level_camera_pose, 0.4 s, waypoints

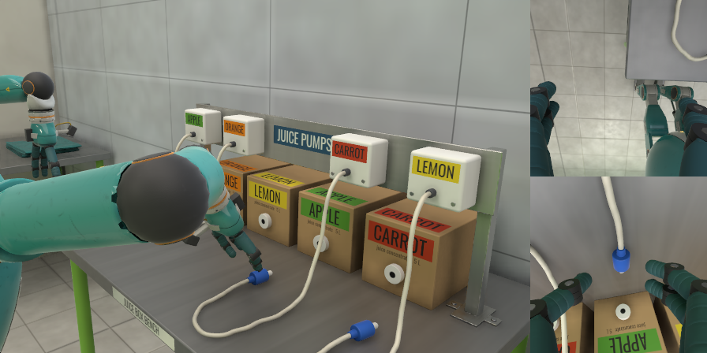R -36 393 838, 35 86 36, -59 -10 80, 57, tips 0 -38 145, 12 36 147, -12 37 146. L -561 329 1168, -1 100 1, 66 1 -75, 126, tips 0 75 145, 12 -74 147, -12 -74 147. Base. Camera 469, 0 27 96, 100 -1 0
R491598460535586536441490580057t500500500i500500500m500500500 L360582542499600501566501425126t500500500i500500500m500500500 B500500500

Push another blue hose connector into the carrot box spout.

R490598460535586537441490580058
